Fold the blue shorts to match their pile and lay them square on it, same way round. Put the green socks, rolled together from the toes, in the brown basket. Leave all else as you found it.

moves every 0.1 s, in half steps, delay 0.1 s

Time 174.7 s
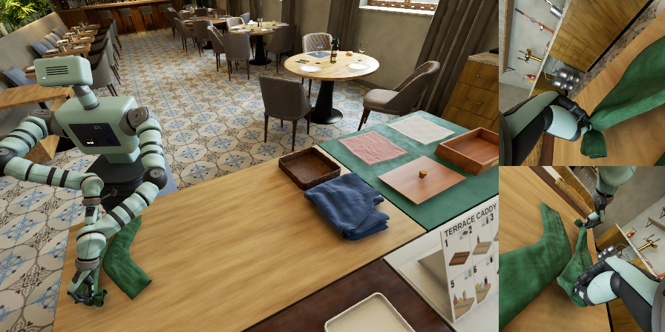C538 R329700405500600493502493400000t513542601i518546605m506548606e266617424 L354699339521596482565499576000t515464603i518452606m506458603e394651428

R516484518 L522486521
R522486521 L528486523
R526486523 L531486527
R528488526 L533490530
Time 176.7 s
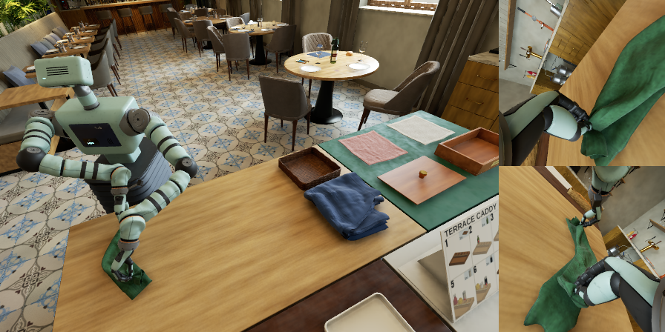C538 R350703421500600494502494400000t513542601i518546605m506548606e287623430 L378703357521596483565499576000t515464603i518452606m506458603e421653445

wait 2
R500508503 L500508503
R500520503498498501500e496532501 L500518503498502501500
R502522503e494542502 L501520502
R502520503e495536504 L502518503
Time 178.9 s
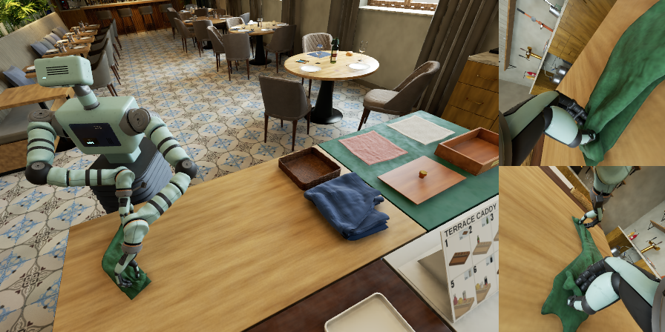C538 R351709424500600493503493400020t513522605i518555605m503555605e283640431 L379708358521596482565500576019t512477605i518446605m504445605e420656446

R499498508t500494500i500507500m500507500e495520504 Lt500506500i500494500m500494500
R499496508t500499500i500502500m500502500e494518505 Lt500502500i500498500m500497500
R499498508t500494500i500506500m500506500e494518505 Lt500507500i500493500m500493500
R498498507t500498500i500502500m500501500e494518505 Lt500502500i500498500m500498500
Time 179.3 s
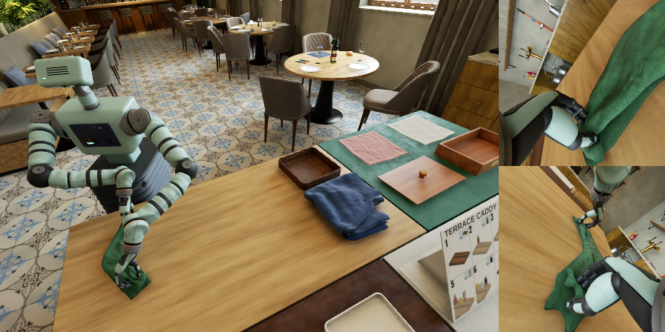C538 R351709426500600493503493400029t513519605i518560605m503560605e281644432 L379708358521596482565500576028t512481604i518441605m504440605e420656446

R498498507t500493500i500506500m500506500e494520505 L497496502t500506500i500494500m500494500
R499496508t500492500i500507500m500507500e495518506 Lt500508500i500492500m500493500
R497496510e495518506 Li500493500m500493500
R498494507e495516504 L500492503
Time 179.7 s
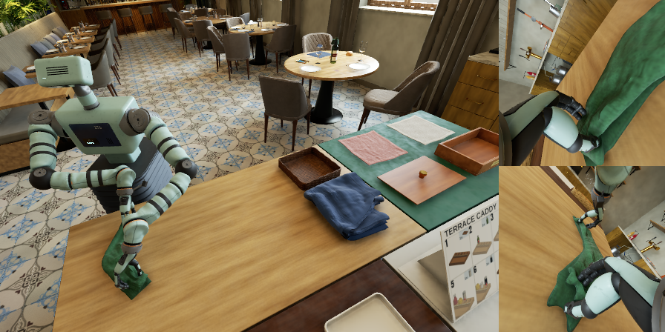C538 R351709427500600493503493400044t512511605i518567605m503567605e280648433 L378708358521596482565500576043t512488605i518433605m504433605e420656446

R498486507e496506501 L501476504
R496474505 L502458506
R498464504 L503446510
R498462504 L504444515502498499500
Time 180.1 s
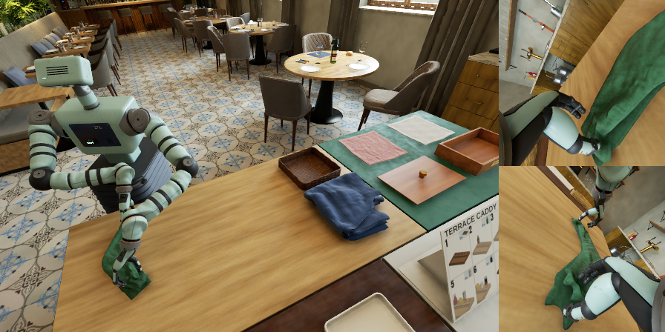C538 R350705428500600493503493400048t512509605i518569605m503569605e279649433 L379702358521596482565500576048t512491605i518430605m504430605e421654446

R496460505e503468488 L508444517503498500500
R496458505t500499500i500501500m500501500e503464488 L512446521504500505500
R494458502e499472488 L512446529505500506500
R488460501i500502500m500502500 L514448535505500506500
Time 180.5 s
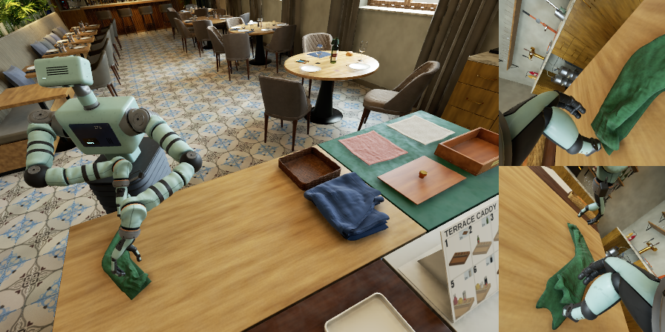C538 R350697428500600493503493400049t512509605i518570605m503570605e280644431 L381691362519597484565500576048t512491605i518430605m504430605e426647448

R483460501i500501500 L518452542505500506500
R479460499t500499500i500501500 L521454547506500505500
R478464497 L521460550506500505500
R476468496t500499500i500501500 L521464550505500506500
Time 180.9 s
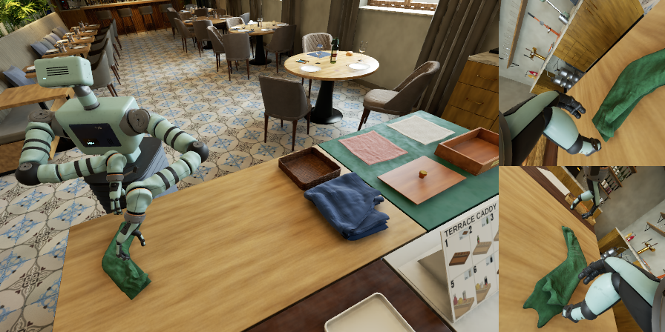C538 R347689428500600493503493400051t512508605i518571605m503571605e277638428 L386681371515598487565500576048t512491605i518430605m504430605e434640454

R476470496 L522470548505500506500
R478474497 L519476544506500505500
R486484498 L511486527
hold
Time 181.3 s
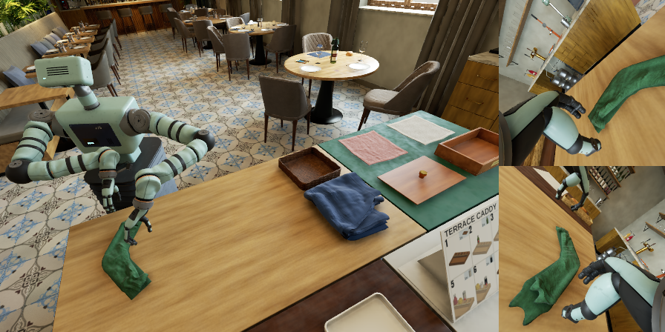C538 R342683427500600493503493400052t512507605i518572605m503571605e272633426 L390675381511599491565500576048t512491605i518430605m504430605e440631464

hold
hold
hold
L498496504
R496496501500502500500
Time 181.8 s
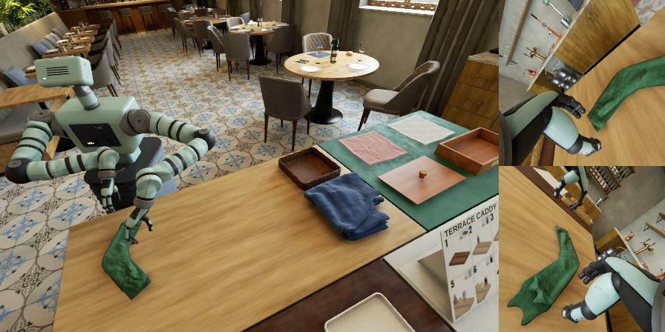C538 R342683426500600493503493400052t512507605i518572605m503571605e272633426 L390676381511599491565499576048t512491605i518430605m504430605e440631464

R490496500 B500501502
R486498498500502500500 B499503504
R480498498500502500500 B499505507
R476496498500504500500 L500496503 B498506509
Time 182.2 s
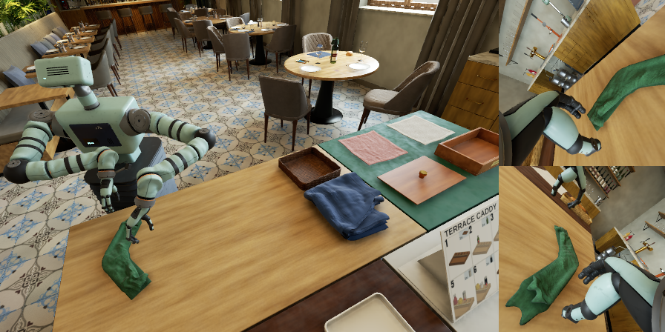C538 R341683426500600493502493400052t512507605i518572605m503571605e272632425 L392676382511599492564499577048t512491605i518430605m504430605e442631465

R472496496500504500500 B498508510
R465498494500504500500 B498510512
R460498491500506500500e464504495 B497511514
R455498492500508500500 B497511516
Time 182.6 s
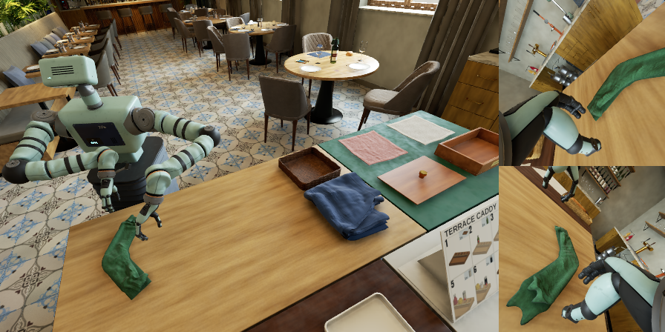C538 R342683426500600493503493400052t512507605i518572605m503571605e273632423 L400675386511599492561500579048t512491605i518430605m504430605e448631471

R451496492500508500500 B497512517
R449496489500506500500 B496514518
R446498489501508502500 B496515519
R445498492501508502500 B496515520
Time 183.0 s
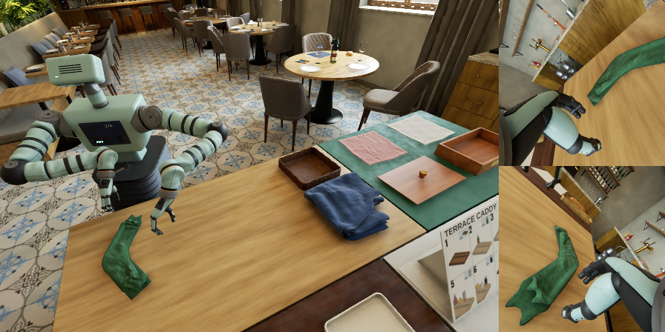C538 R341683426501600493503493400052t512507605i518572605m503571605e274630421 L411675391512599492558499582048t512491605i518430605m504430605e454631478

R446496489500508500500e449500497 B496515521
R442496487498510501500e448502498 B495516521
R439498487498510501500e448496498 B495516521
R443498489500508500500e447496501 B496515520
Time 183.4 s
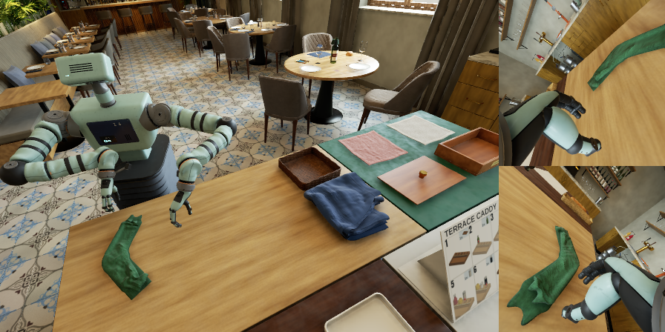C538 R342683426500600493502493400052t512507605i518572605m503571605e276629419 L427675400512599493552499586048t512491605i518430605m504430605e465631491

R444498490500508500500e447498501 B496515520
R445498487500508500500 B496515520
R449498489501508502500 B496514518
R451496490500508503500 B497513517
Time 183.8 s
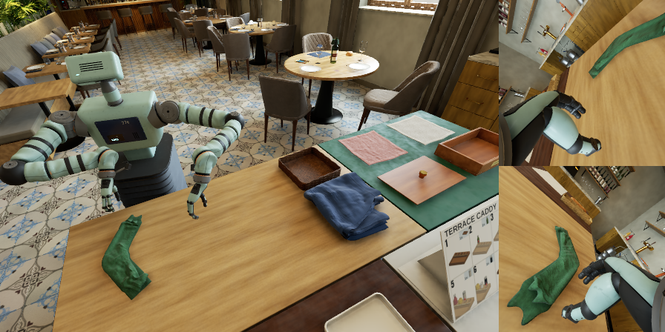C538 R342683426501600493503493400052t512507605i518572605m503571605e276628418 L439676408512599494547500588048t512491605i518430605m504430605e471631499

R453498491498506501500 B497512516
R458498492500506500500 B497511515
R464498493500506500500 B497510513
R468496495500504500500 B498508511
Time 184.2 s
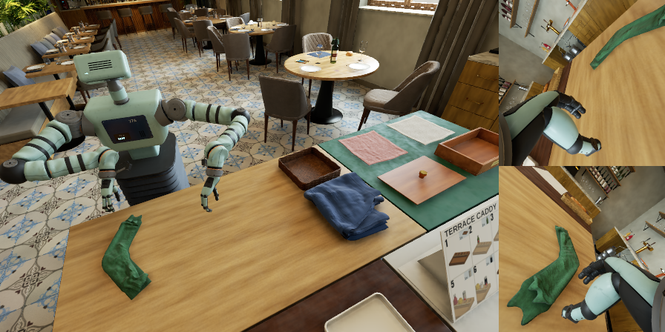C538 R342683426500600493502493400052t512507605i518572605m503571605e277626418 L451675417513599495542500591048t512491605i518430605m504430605e478631510

R474496495500504500500 B498507509
R479498496 B499506507
R483498498500502500500 B499504505
B499502503
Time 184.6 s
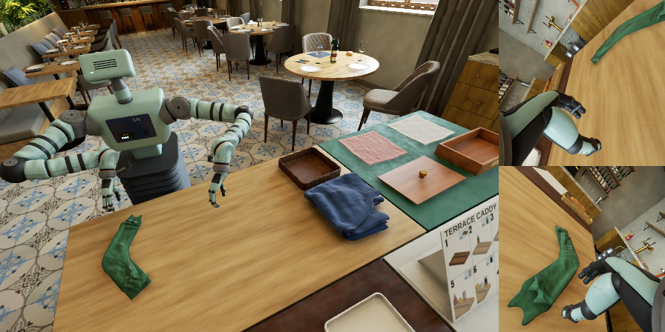C538 R342683427500600493503493400052t512507605i518572605m503571605e277626419 L456675421513599495540500592048t512491605i518430605m504430605e480631514

hold
R496498501
hold
hold
